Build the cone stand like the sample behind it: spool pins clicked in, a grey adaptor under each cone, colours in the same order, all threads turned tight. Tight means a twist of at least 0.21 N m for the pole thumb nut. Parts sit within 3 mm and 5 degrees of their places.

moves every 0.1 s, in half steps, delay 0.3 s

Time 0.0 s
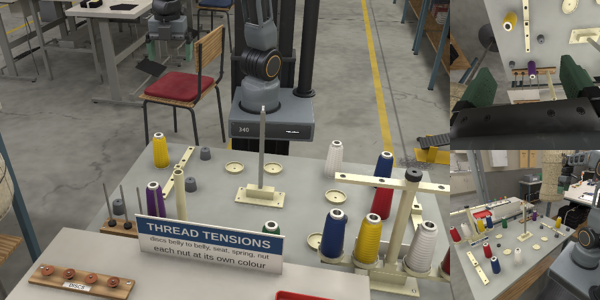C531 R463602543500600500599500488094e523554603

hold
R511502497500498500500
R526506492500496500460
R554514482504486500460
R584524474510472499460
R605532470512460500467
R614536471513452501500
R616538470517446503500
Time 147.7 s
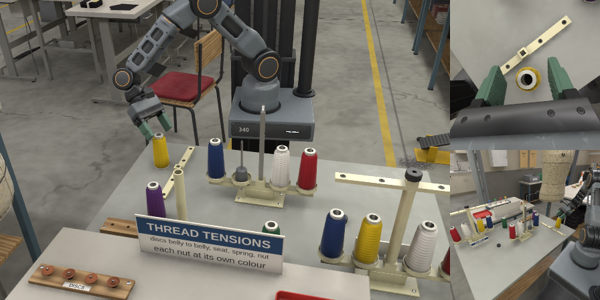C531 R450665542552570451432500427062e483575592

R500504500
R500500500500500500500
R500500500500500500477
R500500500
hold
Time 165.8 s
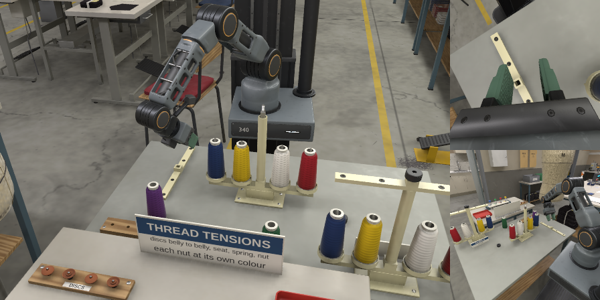C531 R469669536530572563591499457040e495587561

R497522501499494502500
hold
hold
hold
R501508498
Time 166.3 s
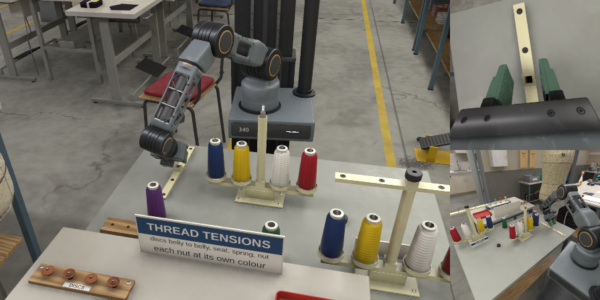C531 R463681538517571568597500476040e493593558

R501518498
R500530500
R500538500
R500532500
R500520500
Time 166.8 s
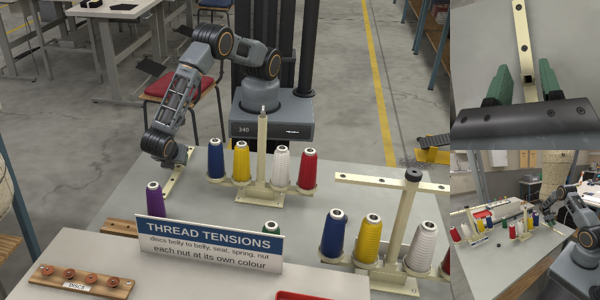C531 R463685538517571568597500476040e492595557

R500510500
hold
R500500500
R500498500500500500474
hold
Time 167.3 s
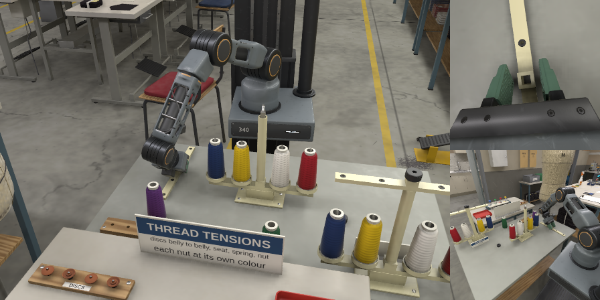C531 R463690538517571568597500476040e491598555

R500500500
hold
hold
hold
hold
hold
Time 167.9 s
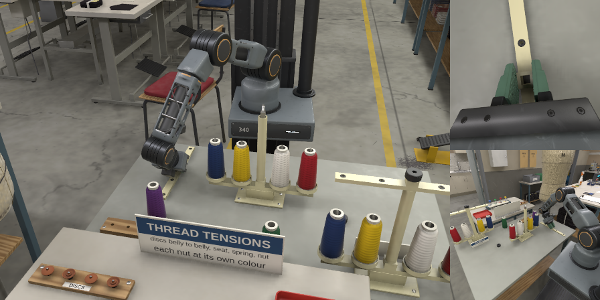C531 R463690538517571568597500476022e491598555

R500482500500500500490
R503460499500498500500
R510428490497490501500
R521404480497482501500
R532390468495474501500
R541390461493466500500
R547392458493462500500
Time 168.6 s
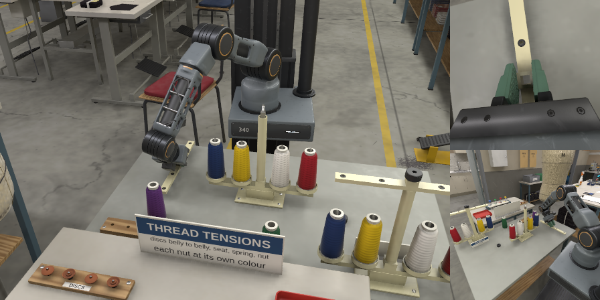C531 R465679536514572568598500481021e497589558

R550394457494460499500
R554396455494456499500
R556398454494454499500
R561400454497452498500
R564404453497452498500
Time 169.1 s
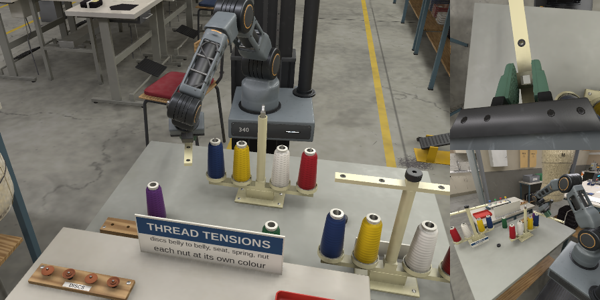C531 R477650525491576564599500515021e513573564

R569408452498448499500
R575412453500444500500
R581418454503440502500
R587426457504438505500
R590438459505436507500
